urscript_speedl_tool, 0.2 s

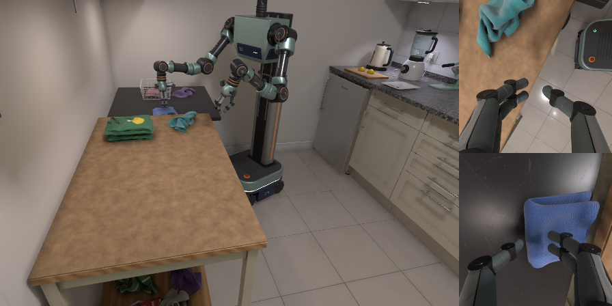R -394 622 1664, 5 98 -17, 32 -18 -93, 38, tips 0 -28 145, 12 27 146, -12 28 147. L -11 513 1335, -30 95 7, 78 21 59, 22, tips 0 20 146, 12 -19 147, -12 -19 147. Base. Camera 632, 3 50 87, 100 -5 0

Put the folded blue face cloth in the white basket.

speedl(in_tool([0.000, -0.019, 0.011, 0.01, 0.02, 0.01]), a=5) # right
rq_move(178) # right
set_thumb([0.000, 0.000, 0.000]) # right
set_index([0.000, 0.000, 0.000]) # right
set_middle([0.000, 0.000, 0.000]) # right
speedl(in_tool([0.000, 0.000, 0.000, 0.00, 0.00, 0.00]), a=5) # left
rq_move(211) # left
set_thumb([0.000, 0.000, 0.000]) # left
set_index([0.000, 0.000, 0.000]) # left
set_middle([0.000, 0.000, 0.000]) # left
set_base([0.000, 0.000, 0.00])
